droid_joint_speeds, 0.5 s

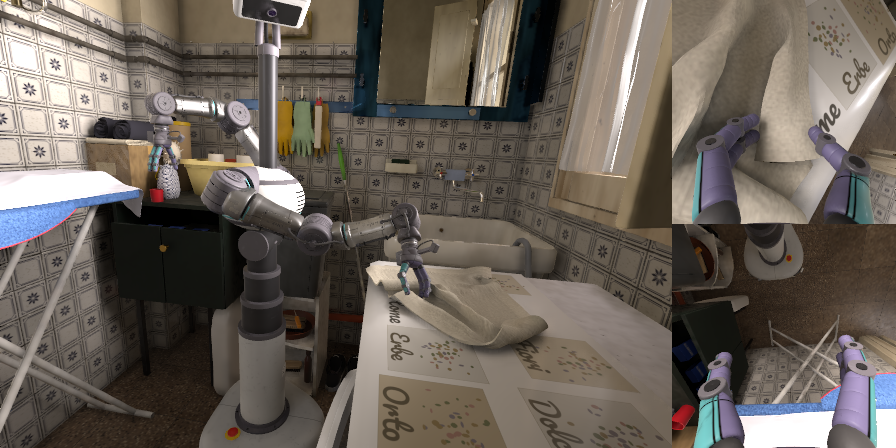R joints 151 -7 60 71 -22 -87 -31, 270 53 244, 0 0 -100, 0 100 0, 83, tips 0 -50 96, 8 49 97, -8 49 97. L joints -60 -10 -11 52 53 97 -123, -438 253 32, -15 61 -78, 73 60 33, 40, tips 0 26 96, 8 -25 97, -8 -25 97. Torso joints 273. Camera -350 893 316, 13 -96 -23, -99 -15 5

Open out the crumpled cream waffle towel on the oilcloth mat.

[0.00, 0.00, 0.00, 0.00, 0.00, 0.00, 0.00, 0.00, 0.000, 0.000, 0.000, 0.000, 0.000, 0.000, 0.000, 0.000, 0.000, 0.07, 0.00, 0.00, 0.12, 0.00, 0.02, 0.06, 0.69, 0.000, -0.014, 0.000, 0.000, 0.016, 0.000, 0.000, 0.015, 0.000, 0.000]
